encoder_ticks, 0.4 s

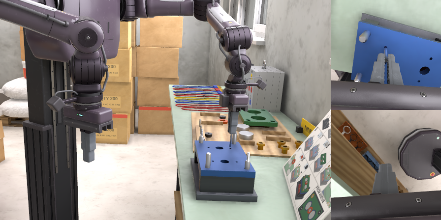R joints 104 71 -122 122 -72 -6 49, 370 -301 166, 0 0 -100, -100 0 0, 0. L joints 94 25 -114 76 -69 8 3, 555 151 153, 0 0 -100, 65 -76 0, 4. Torso joints 844. Base. Camera 919 -878 491, -50 83 -26, 85 52 3
3228,2855,665,3437,1234,1979,2602,0,3115,2332,754,2917,1265,2142,2083,4,844,0,0,2048

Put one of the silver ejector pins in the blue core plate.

3228,2855,665,3437,1234,1978,2601,0,3104,2329,751,2909,1275,2136,2081,0,844,0,0,2048
